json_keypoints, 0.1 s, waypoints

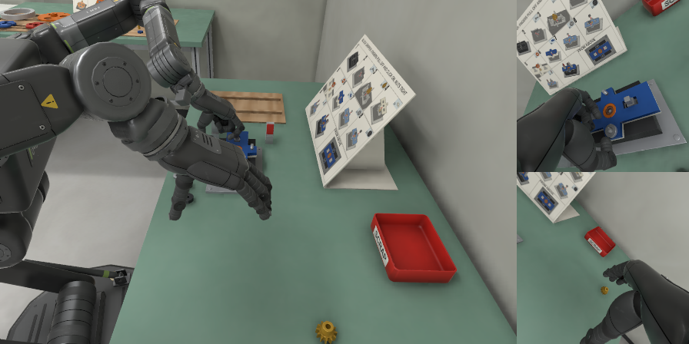R 419 -348 225, 0 0 -100, 100 0 0, 96, tips 15 -12 123, 21 106 124, 4 106 125, -13 107 122, -28 104 102. L 479 27 86, 0 0 -100, -100 -2 0, 19, tips 17 -23 106, 17 -70 107, 6 -43 74, -10 -40 66, -22 -39 59. Base. Camera 378 -688 557, 22 76 -62, 97 -24 4
{"right": {"points": [419.3, -347.8, 344.7, 361.5, -347.6, 224.6, 477.5, -347.5, 224.8], "thumb": [14.9, -12.0, 123.1], "index": [21.1, 105.6, 124.2], "middle": [3.9, 106.3, 125.3], "ring": [-12.5, 106.7, 121.6], "little": [-28.1, 104.4, 102.2]}, "left": {"points": [479.6, 26.5, 205.9, 460.1, 26.7, 85.9, 498.7, 27.3, 85.8], "thumb": [16.6, -23.3, 106.1], "index": [16.9, -70.4, 107.4], "middle": [6.1, -43.3, 74.5], "ring": [-9.9, -40.1, 66.2], "little": [-21.6, -39.4, 59.1]}, "base": [0.0, 0.0, 0.000]}

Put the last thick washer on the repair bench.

{"right": {"points": [420.1, -347.7, 344.5, 361.9, -347.6, 224.6, 477.9, -347.5, 224.5]}, "left": {"points": [480.3, 26.8, 203.3, 460.2, 26.9, 83.4, 498.9, 27.5, 83.1], "thumb": [16.6, -23.2, 106.1], "middle": [6.1, -43.4, 73.7], "ring": [-9.9, -40.2, 65.7], "little": [-21.1, -39.4, 58.9]}, "base": [0.0, -0.2, -0.001]}
